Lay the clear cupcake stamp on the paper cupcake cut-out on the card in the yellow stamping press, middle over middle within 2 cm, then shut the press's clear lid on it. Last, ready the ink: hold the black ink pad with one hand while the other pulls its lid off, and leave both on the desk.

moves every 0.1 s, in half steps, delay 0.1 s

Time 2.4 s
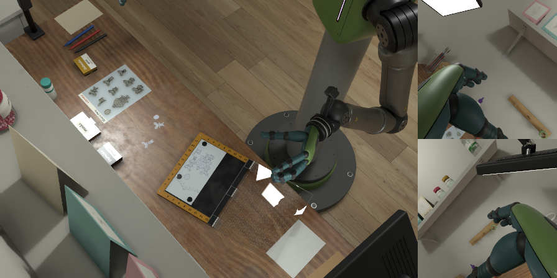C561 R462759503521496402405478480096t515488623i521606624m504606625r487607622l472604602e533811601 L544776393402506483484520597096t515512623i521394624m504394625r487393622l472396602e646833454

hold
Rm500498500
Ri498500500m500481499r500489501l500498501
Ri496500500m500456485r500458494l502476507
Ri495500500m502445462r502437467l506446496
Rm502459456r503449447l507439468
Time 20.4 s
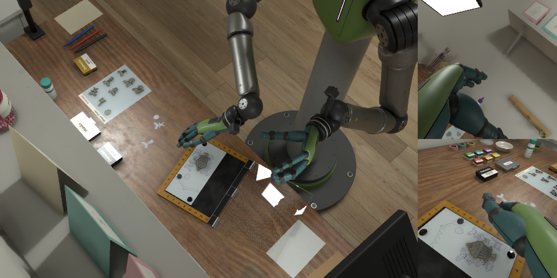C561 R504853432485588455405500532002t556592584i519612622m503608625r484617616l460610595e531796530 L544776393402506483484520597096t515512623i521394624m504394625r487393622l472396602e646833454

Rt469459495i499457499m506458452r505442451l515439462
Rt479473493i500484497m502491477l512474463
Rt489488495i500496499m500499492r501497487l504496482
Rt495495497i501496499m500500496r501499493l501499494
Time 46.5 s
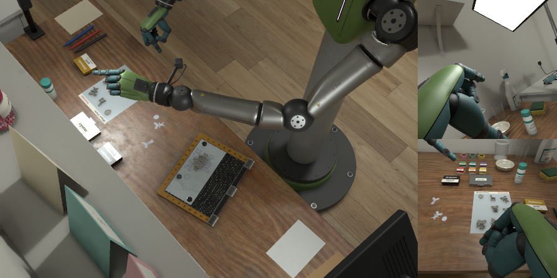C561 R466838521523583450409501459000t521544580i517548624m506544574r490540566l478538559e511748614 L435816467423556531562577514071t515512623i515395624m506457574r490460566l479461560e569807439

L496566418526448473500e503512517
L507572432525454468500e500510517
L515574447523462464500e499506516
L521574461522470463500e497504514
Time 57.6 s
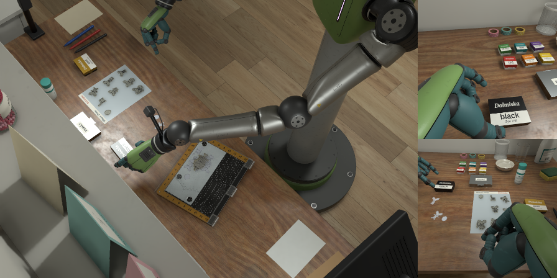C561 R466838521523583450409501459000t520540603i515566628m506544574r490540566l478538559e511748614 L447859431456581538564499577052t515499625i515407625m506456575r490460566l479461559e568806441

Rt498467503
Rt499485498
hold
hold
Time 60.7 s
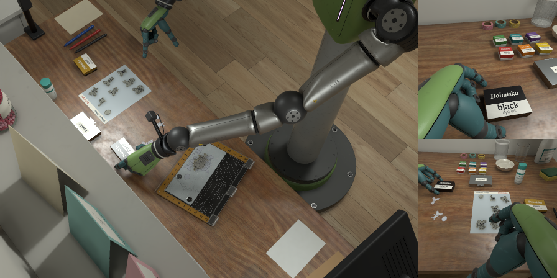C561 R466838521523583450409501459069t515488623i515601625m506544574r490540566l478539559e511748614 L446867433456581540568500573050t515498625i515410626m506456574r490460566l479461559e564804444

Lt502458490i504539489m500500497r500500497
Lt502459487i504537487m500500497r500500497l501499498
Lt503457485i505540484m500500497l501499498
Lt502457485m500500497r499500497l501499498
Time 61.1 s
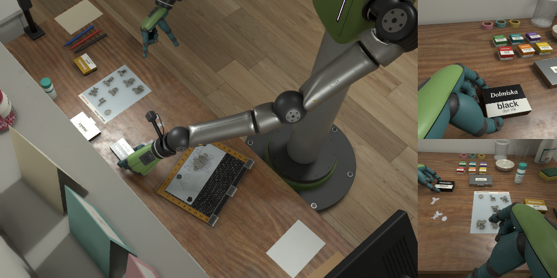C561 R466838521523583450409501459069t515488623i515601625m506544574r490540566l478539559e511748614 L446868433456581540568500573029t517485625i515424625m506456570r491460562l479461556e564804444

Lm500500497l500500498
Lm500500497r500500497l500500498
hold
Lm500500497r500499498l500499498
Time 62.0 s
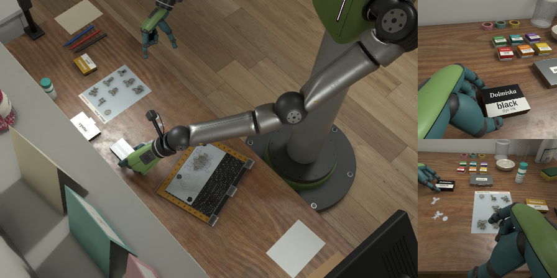C561 R466838520523583450409501459058t515496624i515595626m506544574r490540566l478539559e511750614 L447866434456581540568500573029t517484625i514424625m506456563r490459557l478459551e566805443

R518520456499500501500t500518501i500485501m500500498r500500498l501500499 L526466525500504500500t498479496i504520496m500499498l500499499
R522522449t500502500i500498500m500499500r500501500l501500500 L545474543500508500500t499479496m500499499r499499499l500500499
R522522449t500512500i500488500m500500499r500500499l500500499 L559482554500512500500t501474494i503524494r499499500
R522522452t500493499i500507499m500500501r500500501l500500501 L562486560500514500500t503469492i503528492m500500501l500501500
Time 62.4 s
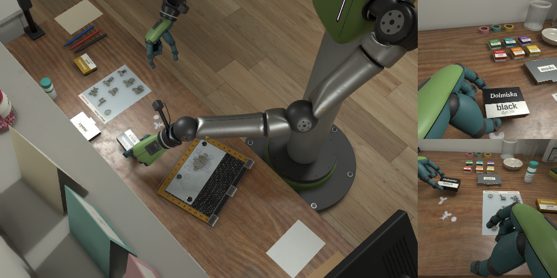C561 R470843510523583450409500459041t515508625i515585626m506544573r490540565l479539559e511761613 L453859440458581541570501571031t513485625i515424625m506455561r490458555l478457550e575813441

R521522456 L563490561500514500500t505465491i504532490
R518522459497500500500 L565492565500514500500t505462488i505536487e558530492
R516522463 L565500563500514500500t506458486i505540485
R515522467500500500500 L563510564501516499500t506457485
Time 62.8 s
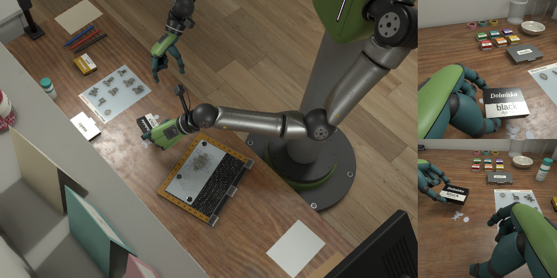C561 R475848500523583449409500459050t515502625i515591626m506544574r490540566l479539560e511771608 L467857453462581544577501564030t513485624i517424625m506455562r489457556l478458550e589822440

R514522469 L562516563501516499500
R514520469 L557518558500514500500
R514520471 L550522549500510500500
R512516476 L537526536500506500500t506463488i503536487
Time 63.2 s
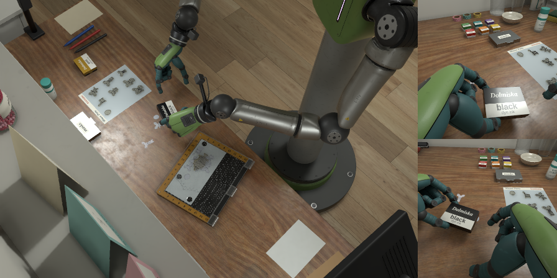C561 R478852493523583449409500459052t515501625i515592625m506544574r490540566l479539560e511778603 L481860467467581548583500556030t513484624i517424625m506455562r489457556l478458550e600827441

R507512482 L524526524t506471493i502528492m500500499r500499499l501499500
R505508489 L516518515t505479496i501520496
R503504494 L509512508t503479496i503518496
R501502499 Lt501479496m500500501
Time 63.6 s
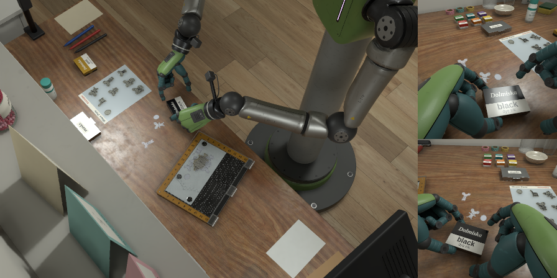C561 R480855489523583449409500459052t515501625i515592625m506544574r490540566l479539560e512782599 L487865473468581549584501553031t517485625i515424625m506455562r490457555l478458550e606830443

Lt501476495i503522495l500501501
R500500500 Lt501472494i503526494
Lt501467492i503532491r500500501
L500502500t502462489i505536488
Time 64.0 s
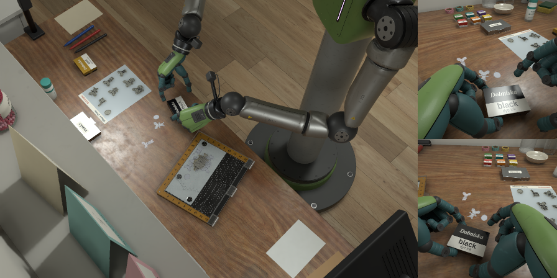C561 R480856489523583449409500459052t515501625i515592625m506544574r490540566l479539560e512782599 L487865473469581549585500553030t517485624i515424625m506455562r490456555l478458551e606830444

L500506500t502458486i506540485
L500508500
L500508500t506458486i498540484
L500508500t508459486
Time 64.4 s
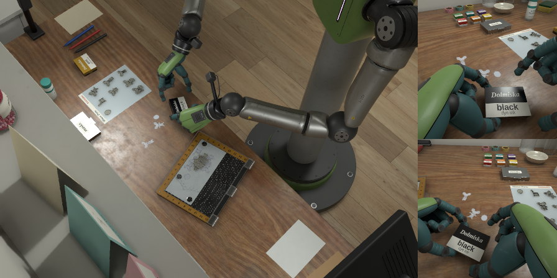C561 R480855489523583449409500459052t515501625i515592625m506544574r490540566l479539560e512782599 L487866473469581549585500553029t513484624i520424626m506455562r490456556l478458551e606830444

L500508500t509458486
L500510500
L500500500
hold
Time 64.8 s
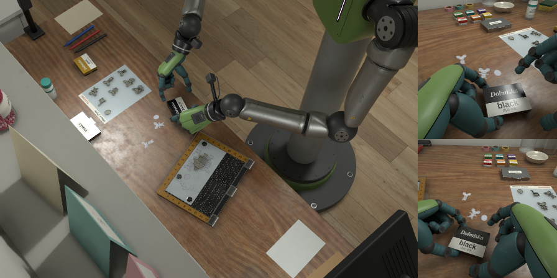C561 R480855489523583449409500459052t515501625i515592625m506544574r490540566l479539560e512782599 L487868473469581549585500553030t519484624i517424625m506455562r490456556l478458551e606830444

hold
hold
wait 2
R501500499
R501504490500498500500 Lt502458486
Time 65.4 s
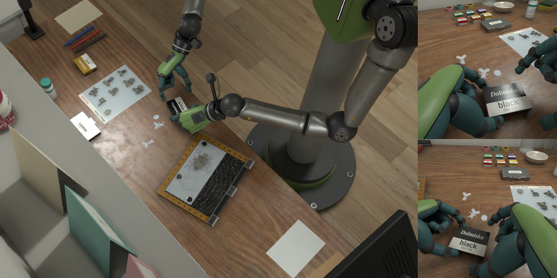C561 R480855489523583449409500459052t515501625i515592625m506544574r490540566l479539560e512782599 L487867473469581549585500553030t519484625i517424625m506455562r490456556l478458551e606830444

R503508480
R504514470500496500500
R504518465500496500500
R507524467500496500500
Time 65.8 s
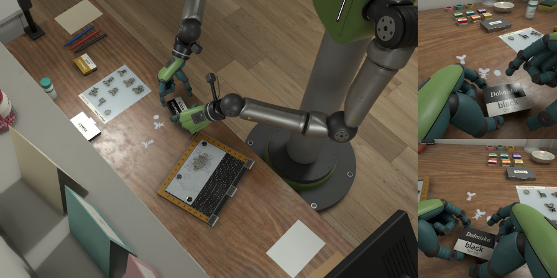C561 R481858484524583450410500457052t515501625i515592625m506544574r490540566l479539560e511783595 L487867473469581549585500553030t519484625i517424625m506455562r490456556l478458551e606830444

R508528477
R505522489
R500514494
R501508499
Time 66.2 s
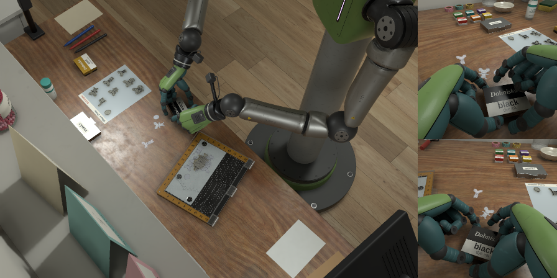C561 R482863480525583450410500455052t515501625i515592625m506544574r490540566l479539560e512787590 L487867473469581549585500553030t519484625i517424625m506455562r490456556l478458551e606830444

R500502500
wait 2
Rt500502500i500497500
Rt500504500i500495500 Lt501458486
Rt500504500i500495500
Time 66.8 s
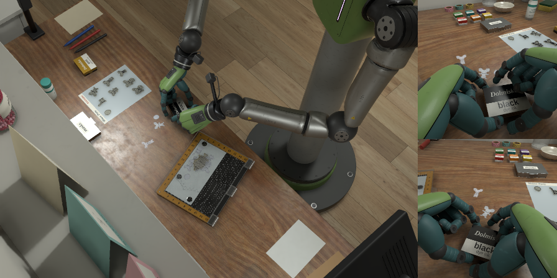C561 R482863479525583450410500456050t515502624i515590625m506544574r490540566l479539560e512788589 L487867473469581549585500553030t519484625i517424625m506455562r490456556l478458551e606830444

Rt500504500i500495500
Rt500504500i500495500
Rt500504500i500495500
Rt500504500i500495500
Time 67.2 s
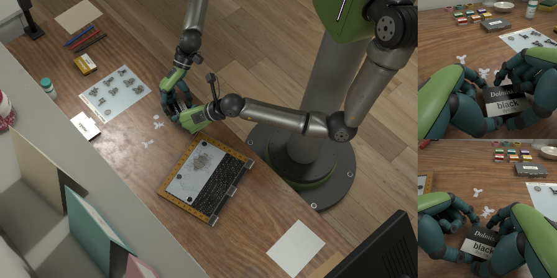C561 R482863479525583450410500456042t515507624i515584625m506544574r490540566l479539560e512788589 L487867473469581549585500553030t517484624i517424625m506455562r490456556l478458551e606830444

Rt500504500i500495500
Rt500504500i500495500
Rt500504500i500495500
Rt500504500i499500500
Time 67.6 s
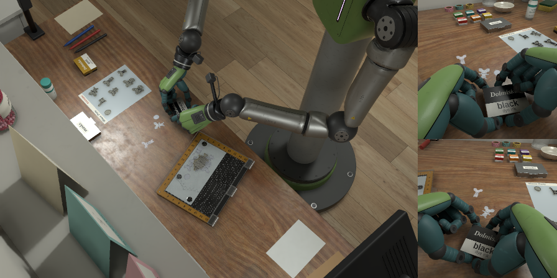C561 R482863479525583450410500456034t515512624i515578625m506544574r490540566l479539560e512788589 L487867473469581549585500553030t517484624i517424625m506455562r490456556l478458551e606830444

Rt500504500i500501500
Rt501507499i501491499
Rt502525495i503473494m500500498r500500497l500500498
Rt504540487i506459485m500500497
Rt504545485i506456482m500500497r500500497l501500497
Rt505546483i508455481m500500497r500500497 Lt504458485
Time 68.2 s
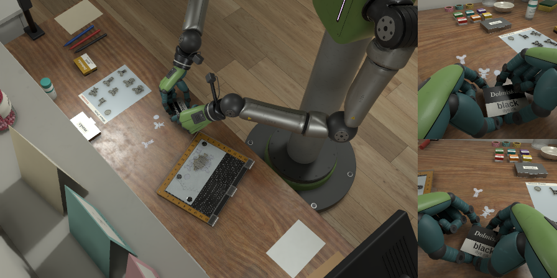C561 R482863479525583450410500455030t515515624i514576625m506544572r490540564l478539558e512788589 L487867473469581549585500553030t517484624i517424625m506455562r490456556l478458551e606830444

Rm500500497r500500497l501501498
Rm500500497r500500497l501500498
R500500500i507454480m500500497r500500497l500500498 L501500501
hold
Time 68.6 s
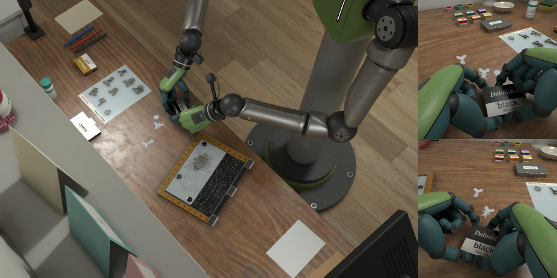C561 R482863479525583450410500455028t515517624i515577625m506544568r490540561l479540555e512788589 L487867473469581549585500553029t517483624i517423625m506455562r490456556l478458551e606830444

Ri507453480m500500497r500501497l500500498
L500506500
Rm500500497l500501498 L500512500
R499496499 L500514500
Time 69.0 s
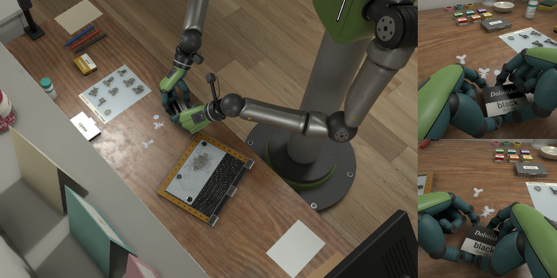C561 R482863480525583450410500455028t515517624i515577625m506544565r490541558l479540553e512788589 L487867473468581549585500553029t518483624i517423625m506455562r490456556l478458551e606830444

R499492499t504543484m500501498r499501499 L501516501
R500488500 L501516501
R500486500r500501499l500501499
R499484501
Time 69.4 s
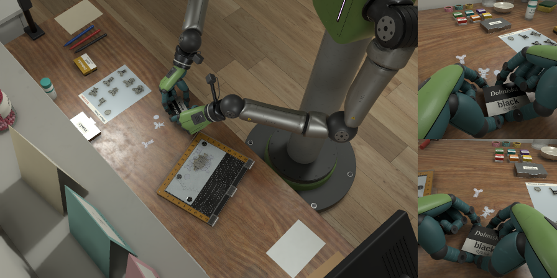C561 R482863480525583450410501455028t514518624i515578625m506545563r490542557l478541552e512787589 L487868473468581550585501553029t520484624i518423625m506455562r490456556l478458551e606830444

R497490506
R497490506t506543484r499501499
R497490506
R497490506 Lt500459486
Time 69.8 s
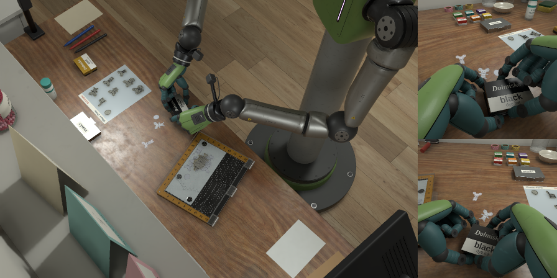C561 R482859480525583450410500456028t514518624i515578625m506545562r490542556l478542551e511785591 L487868473468581550585501553029t520483624i518424625m506455562r490456556l478458551e606830444

R496490504
R497494503
hold
hold
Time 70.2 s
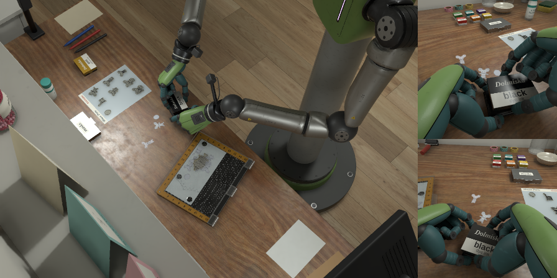C561 R481857481525583450410500456028t515518624i515578625m506545562r489543556l478542551e511784592 L487868473468581550585501553029t520484624i518424625m506455562r490456556l478458551e606830444

hold
R490498516e496486507 L503510500
R481498531e493476518 L503504500
R471500547 L501500501
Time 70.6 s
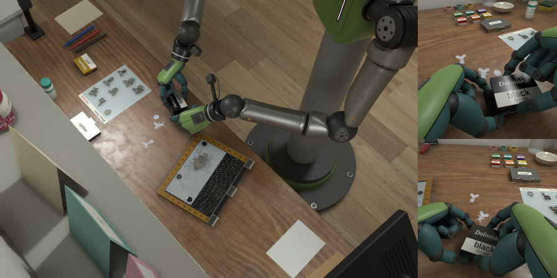C561 R480857484525583450410500456028t515518624i515578625m506545562r489543556l478542551e510783593 L487868473468581550585501553029t520483624i518423625m506455562r490456556l478458551e606830444

R468504556 L501496501t499468491i502532490
R467508557 Lt499490499i500510499
R470516554 L501502499t500502500i500499500
R478524540 Lt501503500i501498500
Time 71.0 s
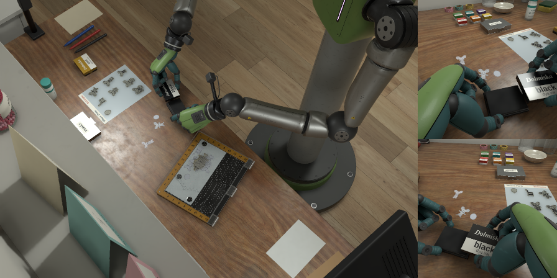C561 R473858495525583450410500456028t515518624i515578625m506545562r489543556l478542551e510777599 L487867473469581549585500553029t520483624i517424626m506455562r490456556l478458551e606830444

R486530523 L500502500t500502500i501498500
R494526509 Lt500502500i501498500
R497520506 Lt499507500i500494500m500501502r500501501l500501501
R500514503 Lt497511500i499489500m500502506r500500503l500500503
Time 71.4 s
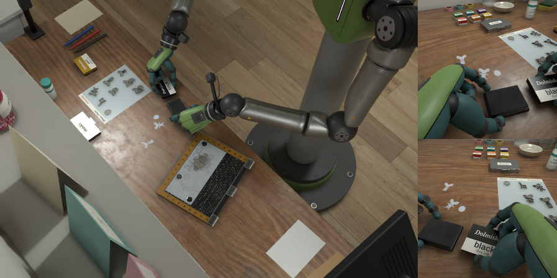C561 R471864500525583450410500455028t515518624i515578625m506545562r489543556l478542551e510777599 L487867473469581549585500553033t520486624i518421626m506455563r490457556l478458551e606830444

R500510500 Lt496513500i498486500m500502507r500501504l501501503
Lt496508500i498491500m500501507r500502507l501502506
Li498497500m500500506
Lr500501502l500500503
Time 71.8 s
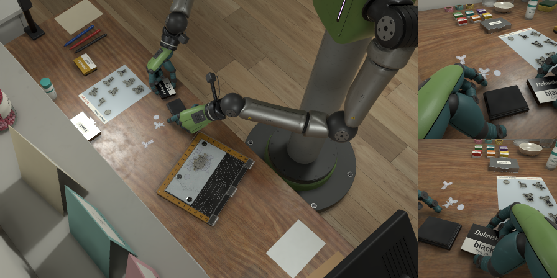C561 R470865500525583450410500456029t515518624i515578625m506545562r489543556l478542551e510778599 L487867473469581549585500553052t516499624i516407626m506457571r490459562l478461556e606830444

Lr500500502l501500502
R500500500 Lt499499500m500500501
hold
Lr500501501
